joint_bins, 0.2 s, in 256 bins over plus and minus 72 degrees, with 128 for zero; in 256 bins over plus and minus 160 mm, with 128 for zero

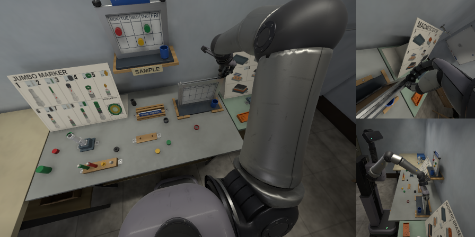R joints 142 10 -7 85 -51 -46 92, 562 -339 1007, 0 0 -100, 33 -94 0, 18, tips 13 24 104, 20 54 105, 5 54 105, -8 34 53. Torso joints 753. Base. Head -12 59. Camera 118 -15 1411, 50 -10 -86, -20 -98 0

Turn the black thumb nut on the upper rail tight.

121 124 127 116 138 112 139 7 128 130 126 128 127 127 128 127 127 128 128 128 128 128 128 128 128 128
